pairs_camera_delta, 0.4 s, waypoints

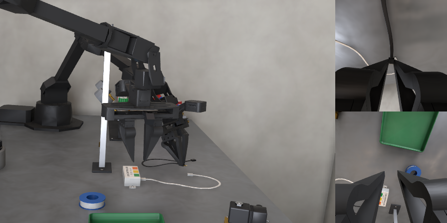R -58 87 785, -8 97 21, -91 2 -42, 23. L 38 127 1030, 33 94 -7, 46 -9 88, 9. Camera 361, 8 -98 -19

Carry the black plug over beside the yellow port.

R: position x=+0 y=+0 z=+1 rotation rx=+0.0 ry=+0.0 rz=+0.0 | L: position x=-39 y=+7 z=-26 rotation rx=-1.2 ry=+22.3 rz=+4.0 grip=-9
